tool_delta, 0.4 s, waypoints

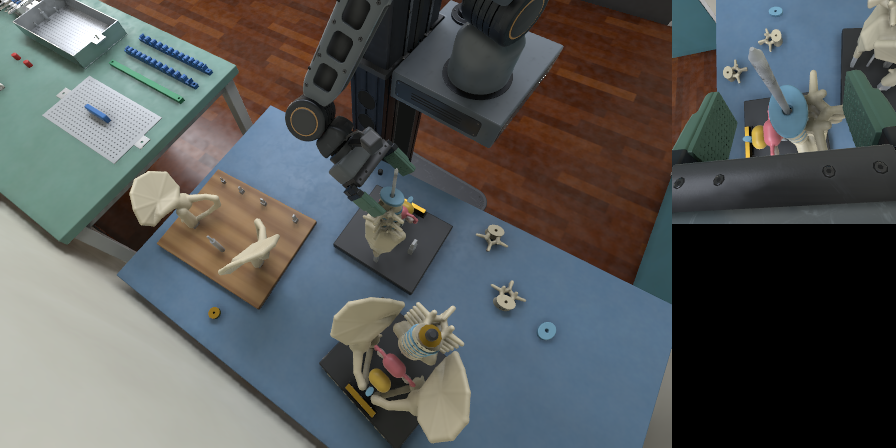R 58 539 306, 71 50 -50, -57 0 -82, 92. Base. Camera 868, -7 91 41, 100 7 0

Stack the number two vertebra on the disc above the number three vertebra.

R527503457502495494500 B500500500
